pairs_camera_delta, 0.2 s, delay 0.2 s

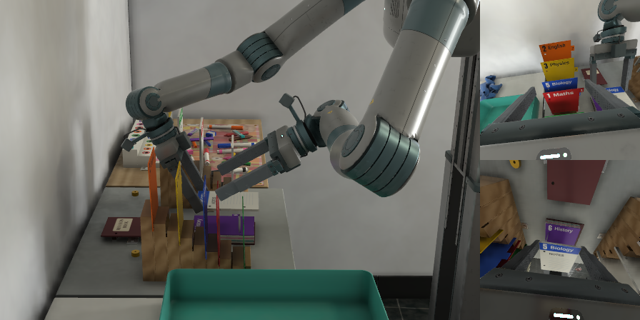R -95 88 1691, 46 84 29, 2 -34 94, 104. L -34 42 1479, -87 46 17, 0 -34 94, 128. Base. Camera 760, 1 -94 -34

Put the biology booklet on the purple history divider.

R: position x=-1 y=+0 z=+1 rotation rx=+0.0 ry=+0.0 rz=-0.1 grip=-8 | L: position x=-2 y=+0 z=+2 | base forward=+0 left=+0 turn_left=+0.0
